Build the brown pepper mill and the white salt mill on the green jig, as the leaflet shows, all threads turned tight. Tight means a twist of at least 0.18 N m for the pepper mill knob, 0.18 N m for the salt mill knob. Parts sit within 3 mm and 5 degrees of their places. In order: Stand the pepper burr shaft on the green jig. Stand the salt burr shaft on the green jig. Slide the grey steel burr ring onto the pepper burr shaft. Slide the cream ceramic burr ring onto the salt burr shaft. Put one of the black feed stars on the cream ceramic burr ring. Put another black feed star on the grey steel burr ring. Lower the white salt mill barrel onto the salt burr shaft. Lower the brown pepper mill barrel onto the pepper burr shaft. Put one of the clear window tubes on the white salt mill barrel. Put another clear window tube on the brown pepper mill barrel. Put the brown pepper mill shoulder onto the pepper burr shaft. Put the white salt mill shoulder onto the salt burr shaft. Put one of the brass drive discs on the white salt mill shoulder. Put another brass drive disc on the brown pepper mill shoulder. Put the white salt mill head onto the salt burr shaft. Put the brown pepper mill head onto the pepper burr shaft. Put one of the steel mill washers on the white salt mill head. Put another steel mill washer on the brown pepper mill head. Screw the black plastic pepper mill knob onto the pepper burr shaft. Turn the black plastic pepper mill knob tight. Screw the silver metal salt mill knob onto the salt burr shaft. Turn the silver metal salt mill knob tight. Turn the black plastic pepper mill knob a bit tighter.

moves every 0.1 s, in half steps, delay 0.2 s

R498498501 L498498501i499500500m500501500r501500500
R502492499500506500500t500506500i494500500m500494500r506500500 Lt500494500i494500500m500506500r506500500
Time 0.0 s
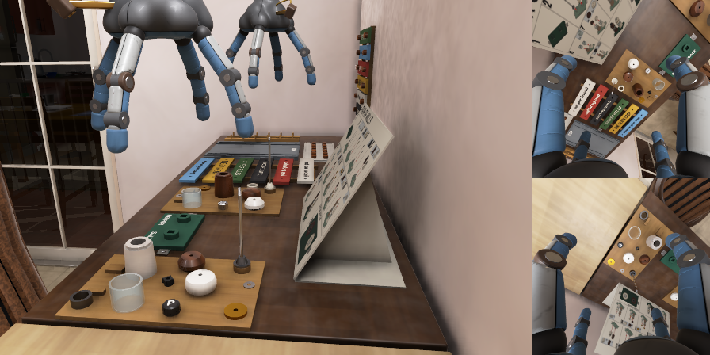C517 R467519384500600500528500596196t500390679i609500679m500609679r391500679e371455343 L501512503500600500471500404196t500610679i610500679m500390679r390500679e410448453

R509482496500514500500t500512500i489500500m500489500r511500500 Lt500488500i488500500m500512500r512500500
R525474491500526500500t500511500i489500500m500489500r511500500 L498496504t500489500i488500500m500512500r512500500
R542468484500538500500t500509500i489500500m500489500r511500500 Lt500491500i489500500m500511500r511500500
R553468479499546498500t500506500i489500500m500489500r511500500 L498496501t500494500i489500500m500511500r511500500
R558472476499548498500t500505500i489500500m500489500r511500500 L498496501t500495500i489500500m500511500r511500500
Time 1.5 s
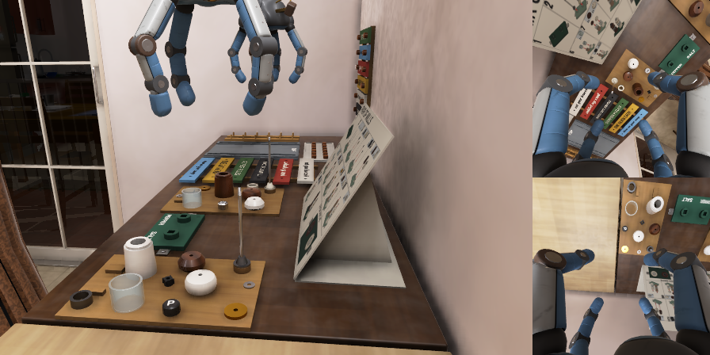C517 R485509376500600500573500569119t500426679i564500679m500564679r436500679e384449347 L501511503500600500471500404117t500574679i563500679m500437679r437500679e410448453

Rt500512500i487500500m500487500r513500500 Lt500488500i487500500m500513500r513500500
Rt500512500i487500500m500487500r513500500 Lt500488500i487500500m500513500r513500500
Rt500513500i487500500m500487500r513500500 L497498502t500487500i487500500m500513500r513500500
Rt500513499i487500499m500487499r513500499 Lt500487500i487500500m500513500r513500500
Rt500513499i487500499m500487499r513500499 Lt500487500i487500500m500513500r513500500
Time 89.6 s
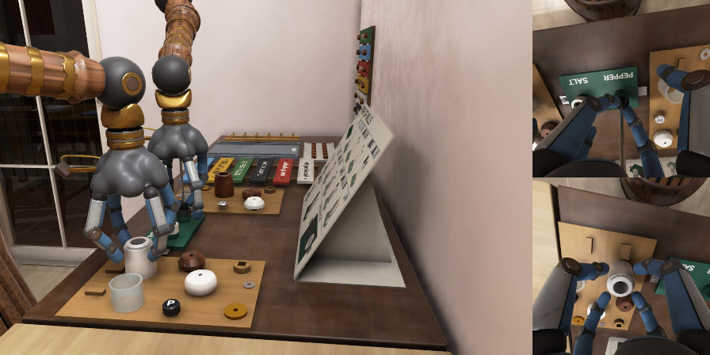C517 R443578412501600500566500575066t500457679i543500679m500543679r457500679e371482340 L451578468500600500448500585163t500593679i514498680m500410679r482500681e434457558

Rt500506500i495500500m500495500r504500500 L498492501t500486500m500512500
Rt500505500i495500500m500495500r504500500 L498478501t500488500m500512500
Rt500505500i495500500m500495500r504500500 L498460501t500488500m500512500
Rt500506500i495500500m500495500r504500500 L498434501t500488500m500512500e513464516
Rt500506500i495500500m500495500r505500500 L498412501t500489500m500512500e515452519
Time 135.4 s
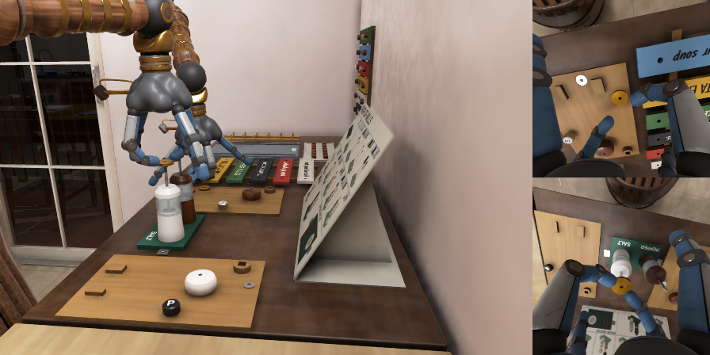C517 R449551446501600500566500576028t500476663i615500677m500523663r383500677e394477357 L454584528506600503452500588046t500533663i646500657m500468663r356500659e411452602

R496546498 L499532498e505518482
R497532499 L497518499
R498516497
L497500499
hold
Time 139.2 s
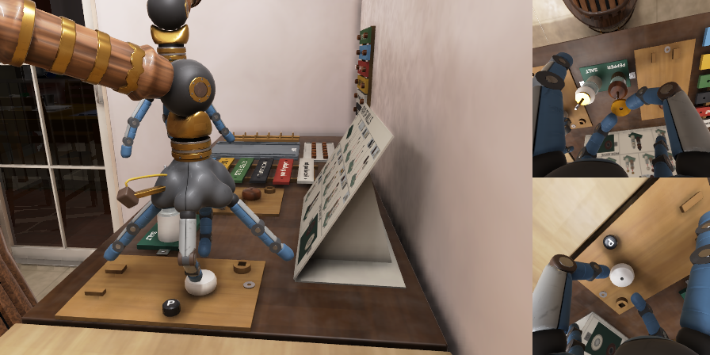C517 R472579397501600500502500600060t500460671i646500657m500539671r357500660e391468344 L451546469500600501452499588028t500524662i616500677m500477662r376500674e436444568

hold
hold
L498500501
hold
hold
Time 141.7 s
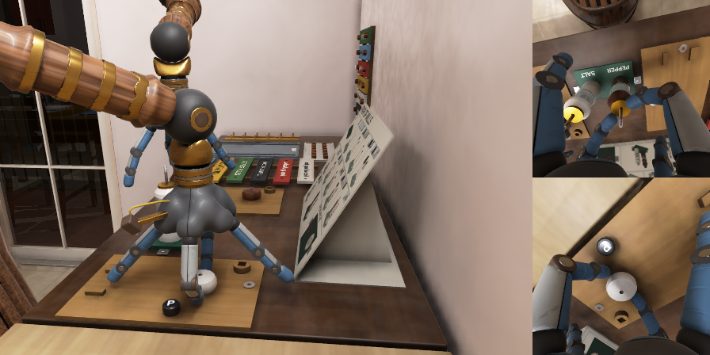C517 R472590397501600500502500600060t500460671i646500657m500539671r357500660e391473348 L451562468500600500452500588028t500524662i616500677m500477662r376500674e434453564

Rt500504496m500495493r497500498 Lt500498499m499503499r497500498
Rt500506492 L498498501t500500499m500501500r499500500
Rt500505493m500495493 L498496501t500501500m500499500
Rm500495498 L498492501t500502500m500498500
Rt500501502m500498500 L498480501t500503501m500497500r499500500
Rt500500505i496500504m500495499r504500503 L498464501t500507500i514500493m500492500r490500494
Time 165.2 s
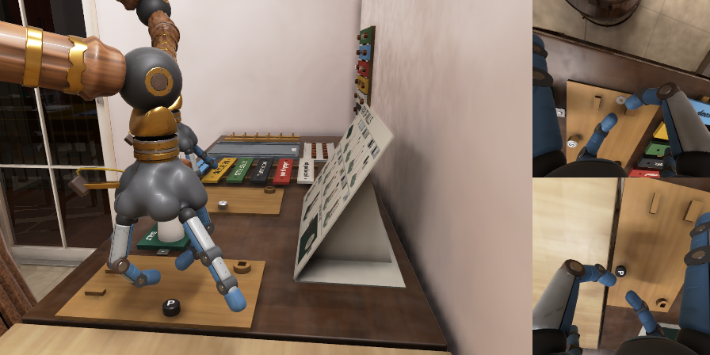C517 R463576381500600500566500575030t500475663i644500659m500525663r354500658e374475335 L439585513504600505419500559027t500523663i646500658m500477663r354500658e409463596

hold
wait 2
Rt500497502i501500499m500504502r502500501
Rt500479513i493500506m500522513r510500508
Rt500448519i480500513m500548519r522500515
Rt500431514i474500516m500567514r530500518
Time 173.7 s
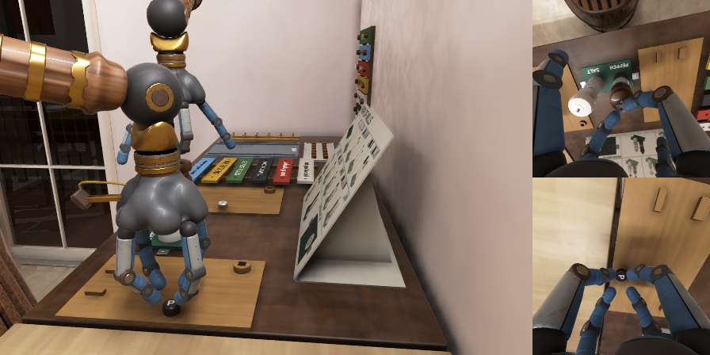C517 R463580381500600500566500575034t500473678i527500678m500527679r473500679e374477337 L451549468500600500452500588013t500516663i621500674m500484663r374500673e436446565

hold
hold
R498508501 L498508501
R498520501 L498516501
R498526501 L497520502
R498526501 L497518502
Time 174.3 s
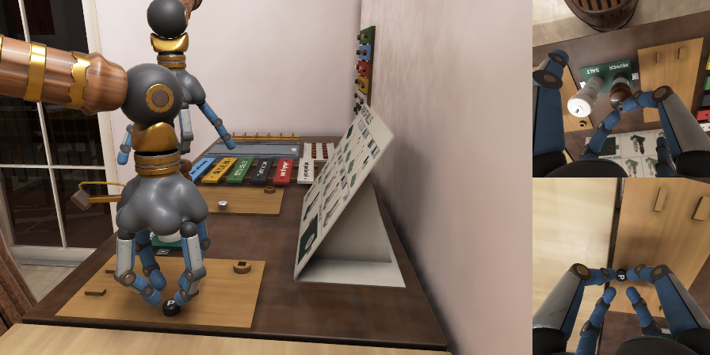C517 R463581381500600500566500575034t500473678i527500678m500527679r473500679e374477337 L451550468500600500452500588013t500516663i621500674m500484663r374500673e436446565

R498520501 L497512502
R498510501
R498504501
hold
hold
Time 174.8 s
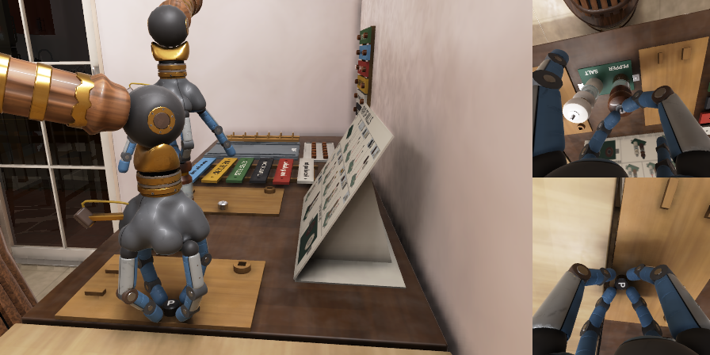C517 R463587380500600500566500575034t500473678i527500678m500527679r473500679e374479340 L451554468500600500452500588013t500516663i621500674m500484663r374500673e436448565

hold
hold
hold
R499496503
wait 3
Rt500504500i496500500m500495500r505500500 L499500503t500498498m500503498
L499498503t500500499m500501500
Rt500504501m500494500r505500500 Lt500501500m500499500
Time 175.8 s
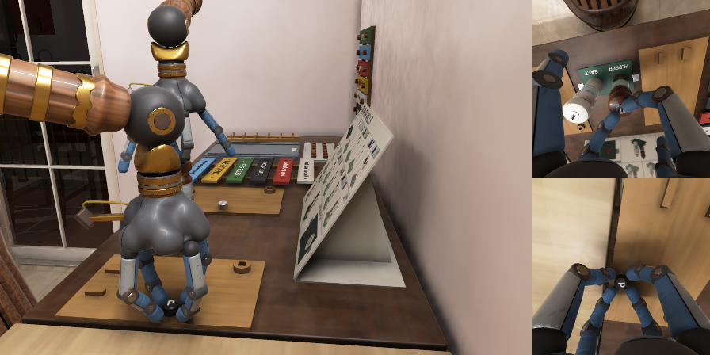C517 R464587381500600500566500575034t500473678i527500678m500527679r473500679e374480340 L451554468500600500452500588013t500516663i621500674m500484663r374500673e435448565

Rt500504501i496500501m500494500r505500500 L497496502t500502500m500498500
Rt500505500i496500500m500494500r505500500 Lt500503500m500497500
Ri495500500m500497500r506500500 L498492501t500507500i510500494m500493500r492500495
Rt500503499i497500499m500497498r502500499 L498480501t500507500i516500490m500493500r487500491e506486498
Rt500508496i490500494m500488493r510500494 L499470506i519500488e506480506
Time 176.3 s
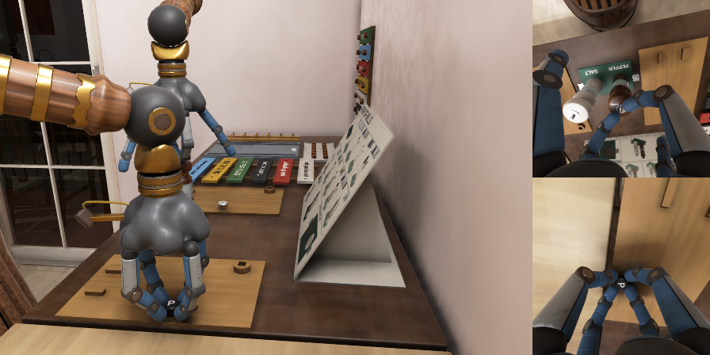C517 R464587381500600500566500575023t500478680i522500680m500520680r479500679e374480340 L451554468500600500452500588016t500518663i621500674m500482663r374500673e436448565

Rt500513492i482500489m500480488r518500489 L509470525i515500490r491500493e500480522
R498496504t500517491i478500487m500476486r522500487 L522476548i509500493r491500493e492480539
R498484504500498500500t500516491 L533482572i504500496r493500494e485478553
R497472507500492500500 L538486587i503500497e480474564
R494450520500466500500 L541486595i503500497r497500497e477476563
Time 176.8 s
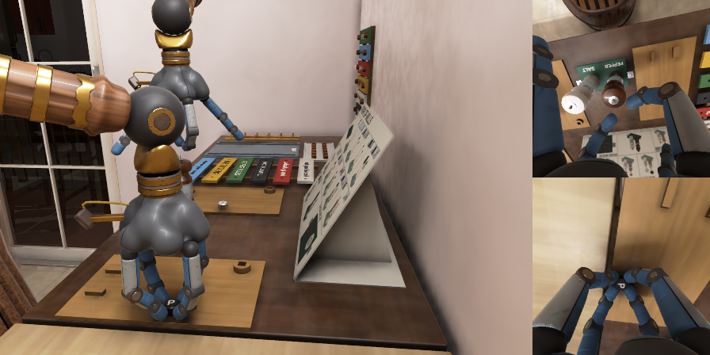C517 R464587381500600500566500575019t500480679i520500678m500519679r481500679e374480340 L454547473500600500452500588030t500525663i643500660m500476663r359500662e435443570

R494432538500440500500e528452477 L540488593i503500497e473478561
R492422553500424500500e540442481 L541490592i505500496e474480555
R491422566500416500500e547442488 L543492591e474480551
R488426573500414500500e550444496 L542494590i504500496e475482545
R486428576501414502500e555444504 L539494585i501500499e478486539
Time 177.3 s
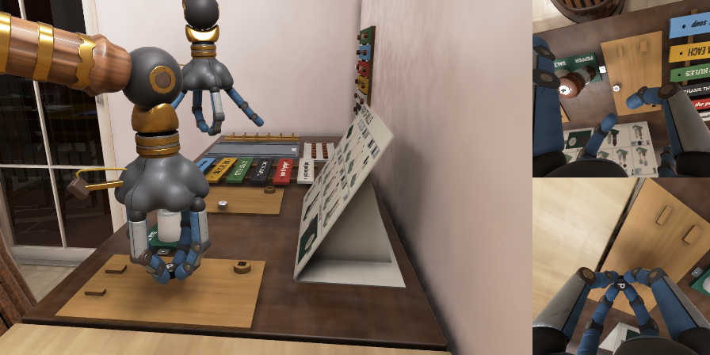C517 R463573388501600500531500595019t500480679i520500678m500519679r481500678e378470334 L465544497500600500452500588030t500525663i643500661m500476663r357500660e428436588

R486434581499414503500e559446514 L528496565e483492525
R486438584500414500500e562448522 L520498545e490496514
R485442586500414500500 L509498521
R486448588501414502500
R485454591501414502500
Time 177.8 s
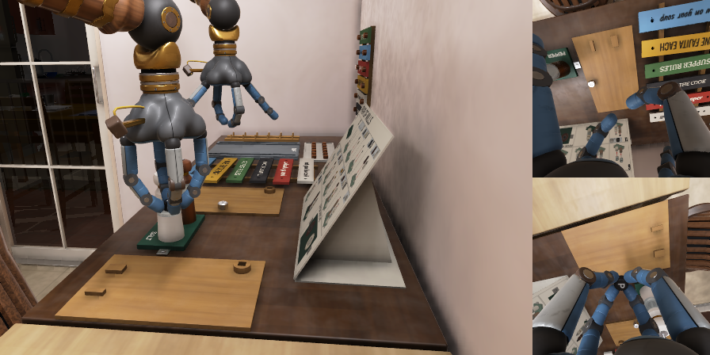C517 R459554410501600500451501587019t500480679i520500678m500519679r481500678e392454335 L475543517500600500452500588030t500525663i646500657m500476663r357500660e422433598

R485458594501414502500 L497498499
R484466596500414500500e563462559
R483472598500414500500e562462565
R482482600500414500500e557474573
R484492599502416499500e552484579
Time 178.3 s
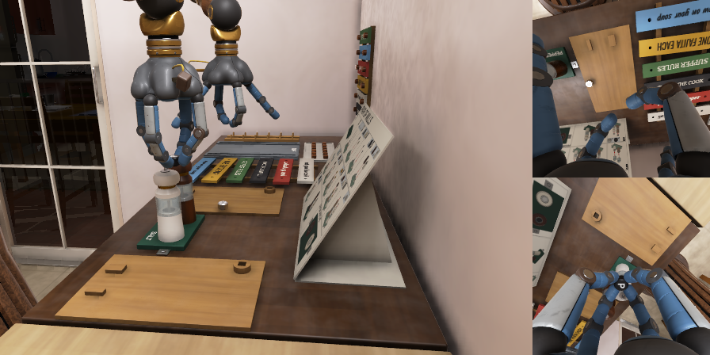C517 R456542435500600500403500523019t500480679i520500678m500519679r481500678e409443347 L475543518500600500452500588030t500525663i646500657m500476663r357500660e422432599

R484506596503418501500
R485514586501422502500
R488518565500440500500
R491516542502460499500
R493508519502480499500
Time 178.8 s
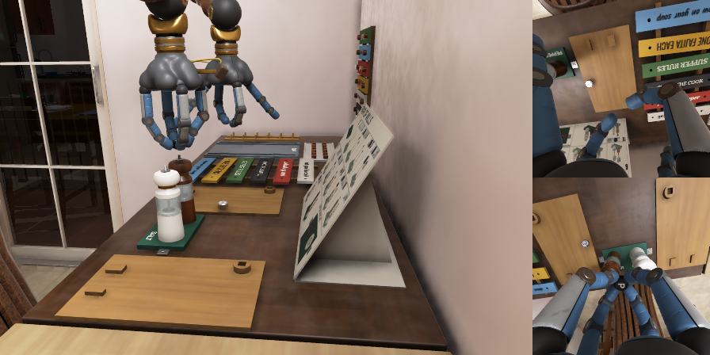C517 R452542462500600500416499446019t500480679i520500678m500519679r481500678e423438368 L475543518500600500452500588030t500525663i646500657m500476663r357500660e422432599

hold
R498498497502500499500
hold
hold
hold
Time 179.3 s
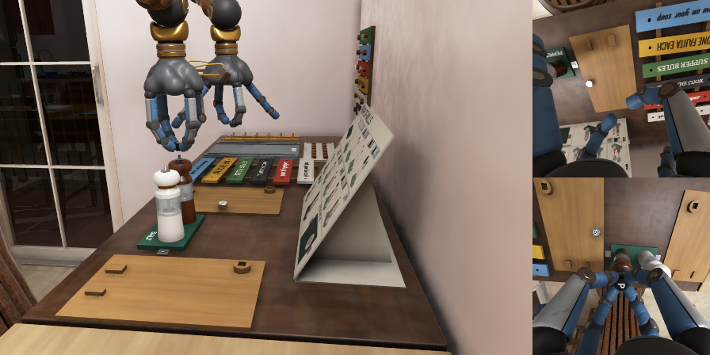C517 R451544468500600500428500431019t500480679i520500678m500519679r481500678e424439373 L475543518500600500452500588030t500525663i646500657m500476663r357500660e422432599

hold
hold
hold
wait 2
R497500495 L497498495
L497498492
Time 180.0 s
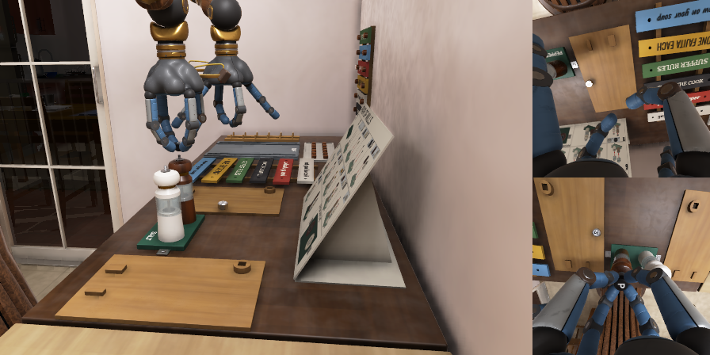C517 R451544468500600500428500431019t500480679i520500678m500519679r481500678e424439373 L475543518500600500452500588030t500525663i646500657m500476663r357500660e422432599

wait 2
Ri480500489r522501487 L497498499
hold
Lt500507506i496500503m500493505r500500499
Lt500529516i486500511m500473515r510500508
Lt500556519i474500517m500446519r522500514
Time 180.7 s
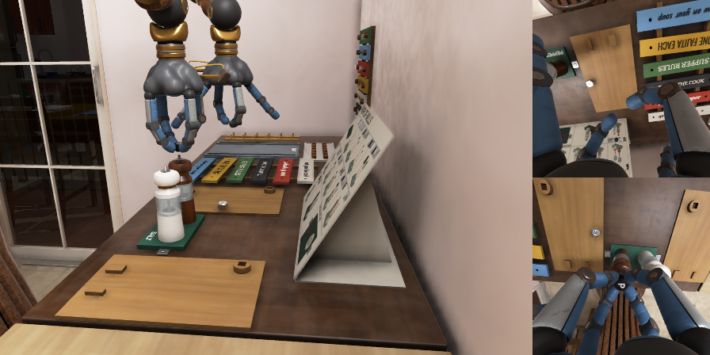C517 R451545468500600500428500431019t500480679i520500678m500519679r481500678e424439373 L475543517500600500452500588030t500525663i646500658m500475663r357500660e422433598

Lt500569510i470500517m500431511r526500514
Lt500554500i476500512m500440501r521500509
Lt500531495
Li495500502r504500500
hold
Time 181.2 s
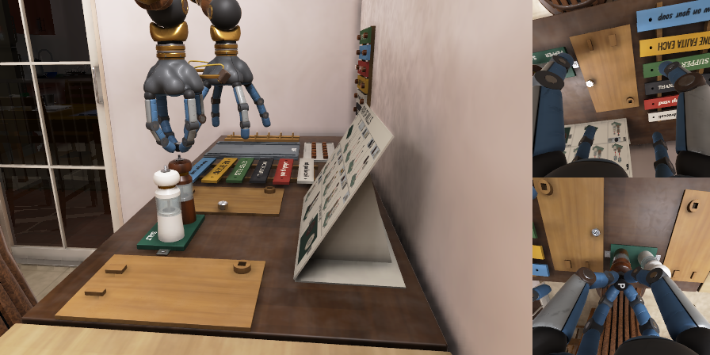C517 R451545468500600500428500431019t500480679i520500678m500519679r481500678e424439373 L475543517500600500452500588185t500603681i613500678m500399681r389500679e422433598

Lt500502500
Lt500500501
Lt500495500i498500500m500501499r502500500
R497498499500494500500 Lt500488500i493500500m500507500r508500500
R497498499500488500500 L497500499t500489500i489500500m500511500r512500500
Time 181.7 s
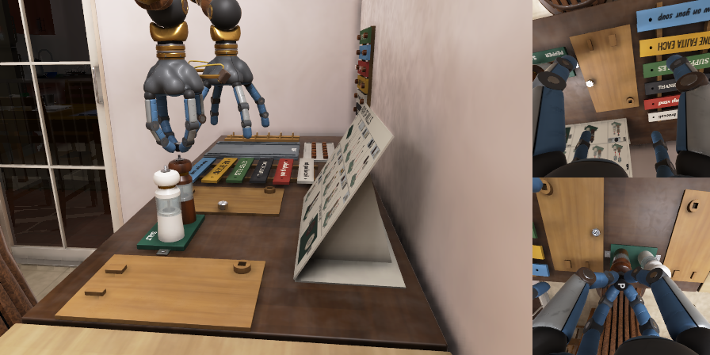C517 R451545468500600500428500431019t500480679i520500678m500519679r481500678e424439373 L475543517500600500452500588196t500610679i610500679m500391679r391500679e422433598

R496498498500484500500 Lt500491500i489500500m500511500r512500500
R496500498500480500500e504492507 L497500499t500494500i489500500m500510500r511500500
R497500499500476500500 L498500497t500495500i489500500m500510500r511500500
R497500499500476500500 L498502497t500495500i489500500m500510500r512500500
R496500498500478500500 Lt500494500i489500500m500510500r512500500
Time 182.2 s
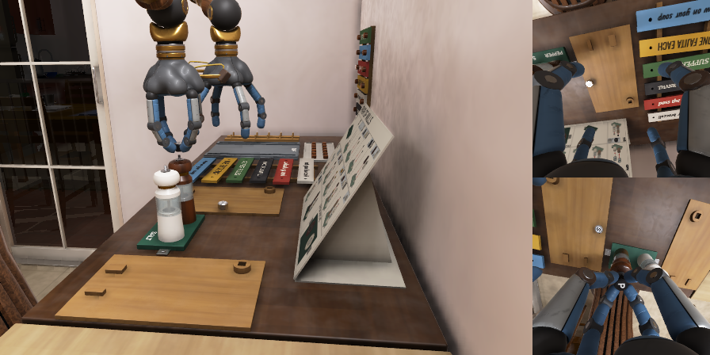C517 R451545468500600500438500421019t500480679i520500678m500519679r481500678e425437373 L475544518500600500452500588170t500595679i594500679m500406679r407500679e422433598

R498502497502478499500 L496500498t500493500i489500500m500510500r512500500
R499510498502484499500 L496500498t500492500i489500500m500511500r512500500
R499518498500492500500 Lt500492500i489500500m500511500r512500500
R497516499 L499500498t500491500i489500500m500511500r512500500
L499502498t500491500i489500500m500511500r512500500
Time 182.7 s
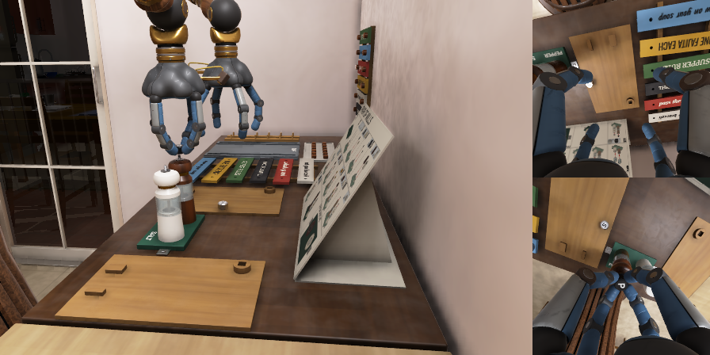C517 R451547468500600500454500411019t500480679i520500678m500519679r481500678e425437374 L475545517500600500452500588144t500584679i577500679m500421679r425500679e422433598

Lt500491500i488500500m500511500r512500500
L496500498t500491500i488500500m500512500r512500500
Ri480501489m500478487r521499487 L496500498t500490500i488500500m500512500r512500500
L497502499t500488500i487500500m500513500r512500500
Lt500488500i487500500m500513500r512500500
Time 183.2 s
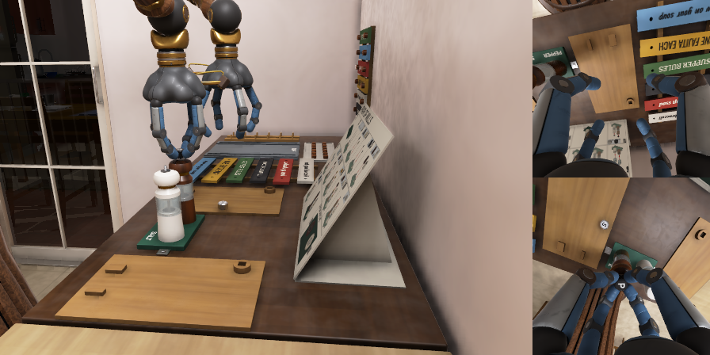C517 R451548468500600500454500411019t500480679i520500678m500519679r481500678e425438375 L475545517500600500452500588113t500570679i560500679m500438679r443500679e422434598

L499500498t500487500i487500500m500513500r512500500
L498500497t500487500i487500500m500513500r513500500
L496500498t500487499i486500499m500514499r513500499
L496502498t500487499i486500499m500514499r513500499
Lt500487500i488500500m500513500r506500500
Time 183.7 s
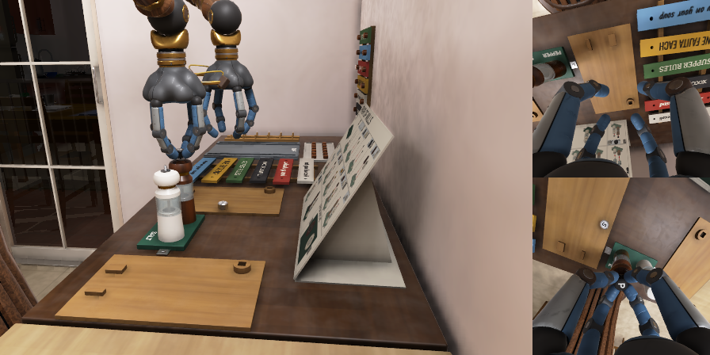C517 R451548468500600500454500411019t500480679i520500678m500519679r482500678e425438375 L475546517500600500452500588074t500550679i541500680m500457680r461500679e422434598

L499500498t500488500i495500500m500505500r504500500
L499500498t500488500i496500500m500505500r503500500
Lt500498499i494500498m500506498r506500498
L497500499t500499500i498500500m500502500r501500500
L497502499t500499500m500501500
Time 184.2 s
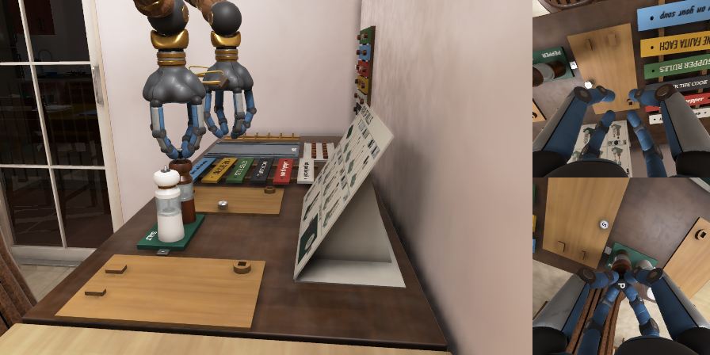C517 R451548468500600500454500411019t500480679i520500678m500519679r482500678e425438375 L475547517500600500452500588041t500531679i528500679m500471679r471500679e422435598

Lt500493498i493500497m500507497r507500497
L496500498t500499500i501500500m501500500r500500501
L497500499t500501500i501500500m500501500r499500500
Lt500496499i495500498m500506498r505500498
Lt500498501i503500501m500498501r498500501
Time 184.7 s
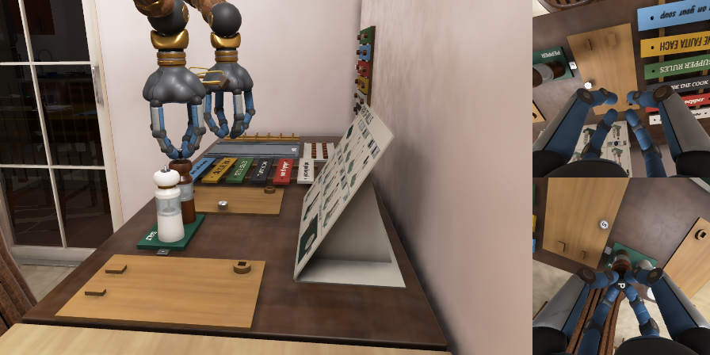C517 R451548468500600500454500411019t500480679i520500678m500519679r482500678e425438375 L475548517500600500452500588033t500528678i524500678m500476677r475500678e422435598

L498498497t500497499i496500498m500504498r505500498
Lt500501501i505500502m500494502r496500502
R498498497500502500500
R498498497500534500500e497508499 L497498499
R497498499502574499500 Lm500498501
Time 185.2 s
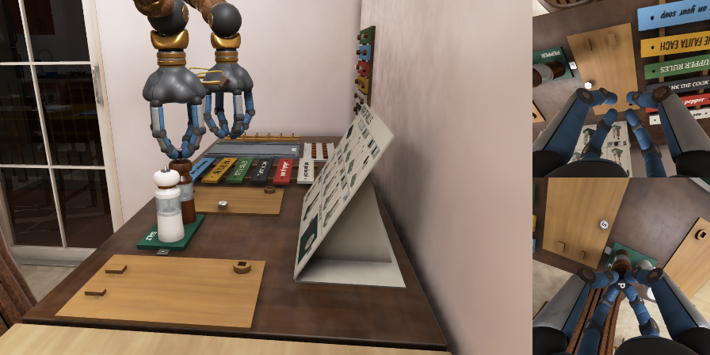C517 R451548468500600500454500411019t500480679i520500678m500519679r482500678e425438375 L475548517500600500452500588031t500527678i524500678m500476678r476500678e422436597

R497498499502594499500
R499498498500598500500e488534496
R498498497500600500500
R497498499500600500500
R497498499500598500500e484536498
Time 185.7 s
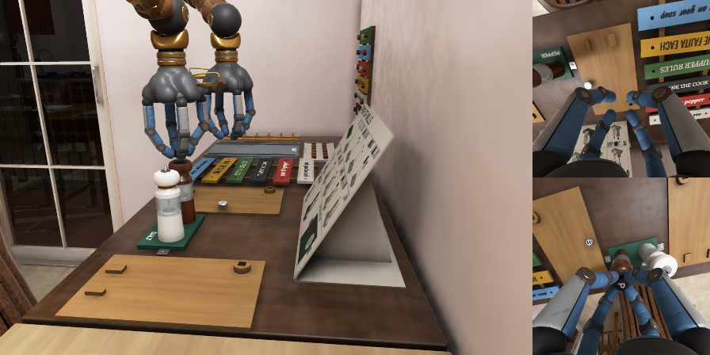C517 R451548468500600500406500466019t500480679i520500678m501519679r482500678e423444373 L475548517500600500452500588035t500527679i527500679m500472679r473500679e422436598

R497498499500598500500
R496498498500598500500
R498498497500598500500e481540500
R499498498500600500500
R497498499499600498500
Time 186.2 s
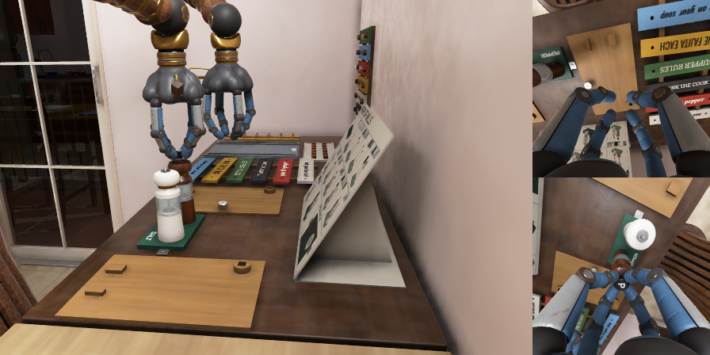C517 R451548468500600500417500556019t500480679i520500678m501519679r482500678e417455371 L475548518500600500452500588035t500527679i527500679m500472679r473500679e422435598

R496498498499600498500
R497498499500602500500e476544506
R497498499502604499500
R499498498500604500500
R496498498500604500500e472546516
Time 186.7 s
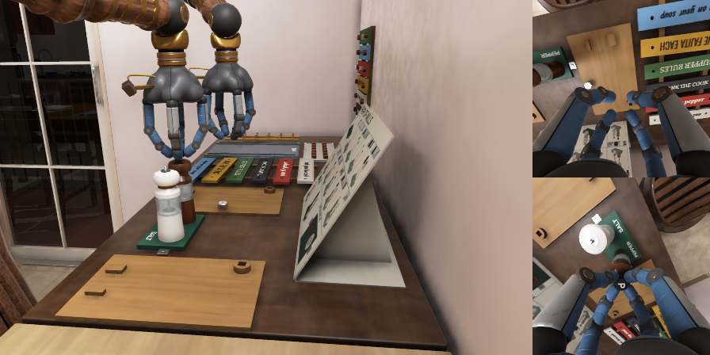C517 R451548468500600500500500600019t500480679i520500678m501519679r482500678e411468372 L475548518500600500452500588035t500527679i527500679m500472679r473500679e422436598

R496498498500604500500
R497498499500604500500
R497498499499606498500t501516491m499477487r521500488e466548525
R497498499499608498500
R497498499500608500500e463546531
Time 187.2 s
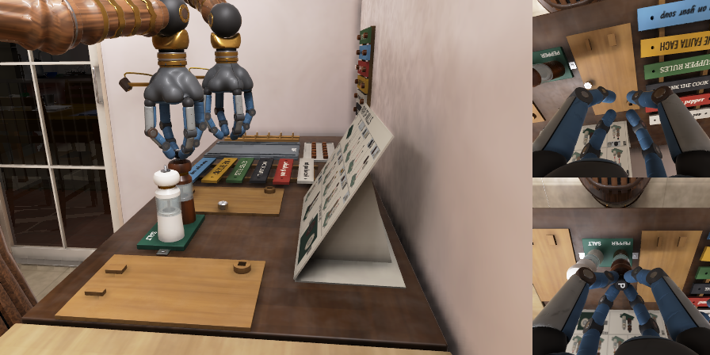C517 R451548468499600500584500554019t500480679i520500679m501519679r482500678e401482376 L475548518500600500452500588035t500527679i527500679m500472679r473500679e422436598

R497498499500608500500
R497498499499608498500e465542535
R496498498499608498500
R496498498499608498500e465536537
R497498499499608498500
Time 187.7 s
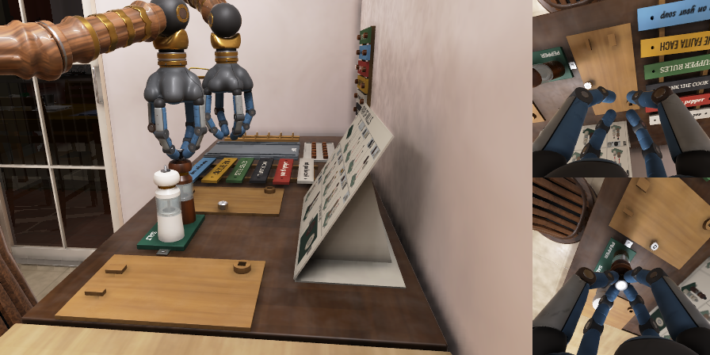C517 R451548468500600500589500455019t500480679i520500679m501519679r482500678e390495384 L475548518500600500452500588035t500527679i527500679m500472679r473500679e422436597

R497498499501608497500e470528539
R496498498502594499500
R498498497500552500500
R497498499499516498500
hold
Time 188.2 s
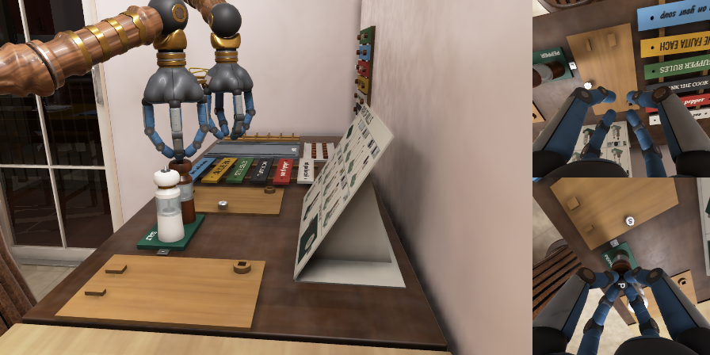C517 R451549468500600501516501401019t500480679i520500679m501519679r482500678e380504395 L475548518500600500452500588035t500527679i527500679m500472679r473500679e422436597

hold
R499498498500496500500t501510494i486500493m499485492r514499492
R499498498500492500500t500502499i497500499m500496499r503500499
R497498499500488500500t500499500i501500500m500501500r499500500
R496498498500476500500t500499500i501500500m500501500r499500500
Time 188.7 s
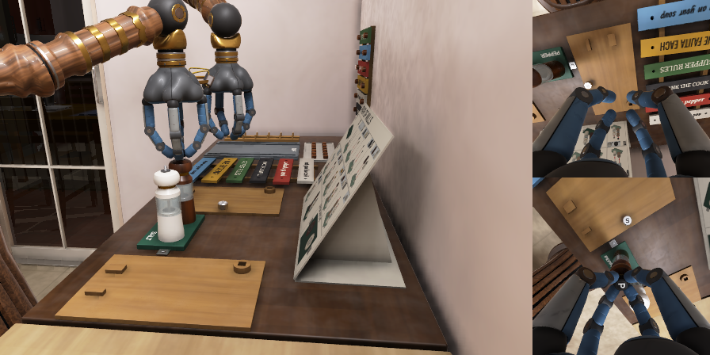C517 R451548468500600500515500401020t500480679i521500679m500519679r481500678e380505396 L475548517500600500452500588035t500527679i527500679m500472679r473500679e422436597

R498500497500442500500t500498499i502500499m500502499r499500499e522482476
R499500498500408500500i502500499m501502499r498500499
R499498498500392500500t500495500i505500500m501506500r494501500e540464459
R499498498501390502500i505499500m500506500r494501500
R498498497501390502500i503499500m500504500e544454461
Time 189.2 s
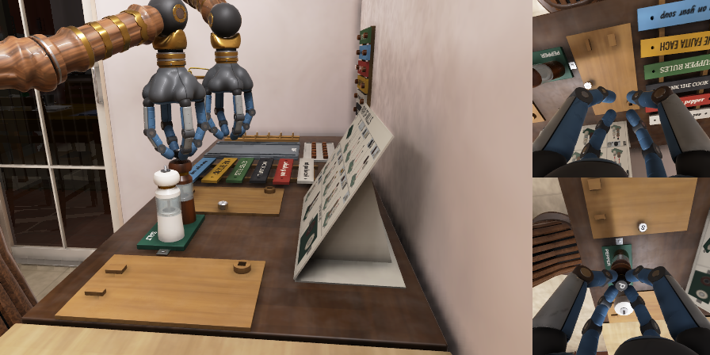C517 R451549468501600499564499423026t500477678i524501678m500522679r478500678e384501391 L475548518500600500452500588035t500527679i527500679m500472679r473500679e422436597

R496498498501390502500r498500500
R496496498500390500500e545450466
R497498499500390500500
R499498498501394502500e545448473
R499498498501396502500m499500500
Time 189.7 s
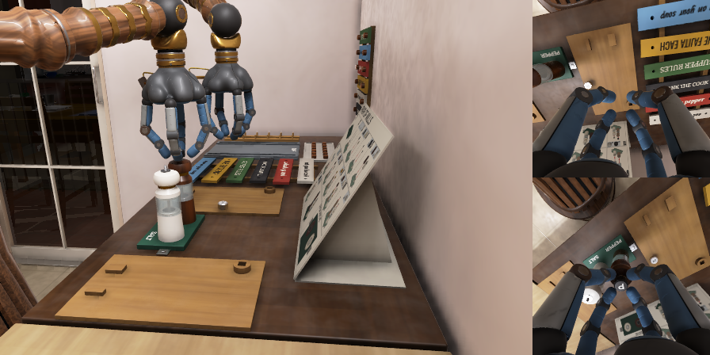C517 R451549468501600500598499519035t500473679i527500678m501527679r473500678e395489380 L475548518500600500452500588035t500527679i527500679m500472679r473500679e422436597

R499498498501396502500
R497498499500396500500e538444485
R498496497500396500500
R498496497500396500500
R497498499501396502500
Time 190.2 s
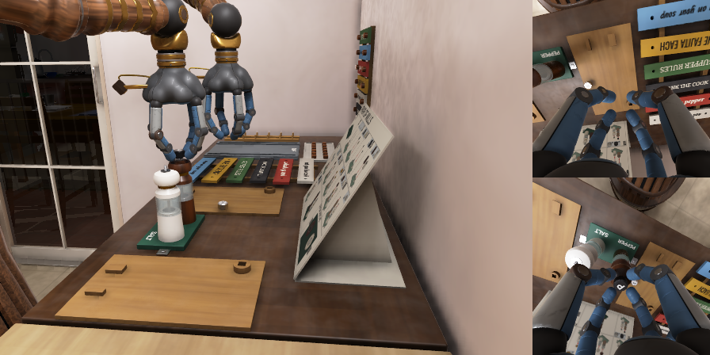C517 R451549468501600500537500593035t500473679i527500678m500527679r473500678e406475374 L475548518500600500452500588035t500527679i527500679m500472679r473500679e422436598

R497498499500398500500e531450496
R499498498500400500500
R498498497500402500500
R498498497500402500500e524454501
R497498499500400500500
